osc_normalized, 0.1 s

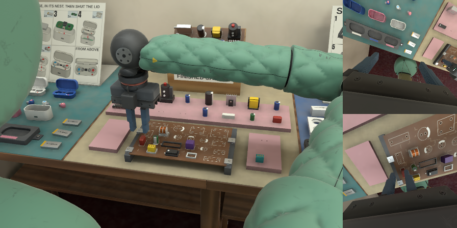R 635 -27 889, 0 0 -100, -22 -98 0, 25. L 679 293 1086, 0 0 -100, 0 -100 0, 110. Camera -57 -213 1350, 85 12 -52, 12 -99 -4

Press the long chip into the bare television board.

[0.105, 0.056, -0.004, -0.001, 0.002, -0.215, 0.50, 0.000, 0.000, 0.000, 0.000, 0.000, 0.000, -1.00]
